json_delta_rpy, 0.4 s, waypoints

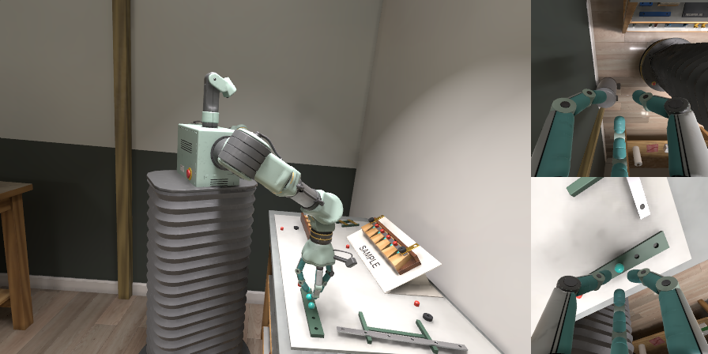R 141 -564 80, 0 0 -100, -100 4 0, 27, tips 0 -22 146, 19 11 146, -19 11 147. L 354 384 198, 0 0 -100, 0 -100 0, 44, tips 0 30 147, 25 -15 146, -26 -15 147. Base. Camera -385 -1098 547, 52 83 -21, 86 -51 9

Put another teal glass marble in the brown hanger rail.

{"right": {"position": {"x": 0.5, "y": 1.5, "z": -30.4}, "thumb": {"thumb_x": 0.0, "thumb_y": -0.1, "thumb_z": 0.0}, "index": {"index_x": 0.1, "index_y": 0.4, "index_z": 0.0}, "middle": {"middle_x": -0.2, "middle_y": 0.0, "middle_z": 0.0}}, "left": {"position": {"x": -0.1, "y": 0.3, "z": -0.1}, "rotation": {"roll": 0.0, "pitch": -0.1, "yaw": 0.0}, "thumb": {"thumb_x": 0.0, "thumb_y": -0.3, "thumb_z": -0.7}, "index": {"index_x": 0.3, "index_y": -0.3, "index_z": 0.1}, "middle": {"middle_x": -0.2, "middle_y": 0.0, "middle_z": -0.1}}, "base": {"forward": 0.0, "left": -0.1, "turn_left": 0.0}}
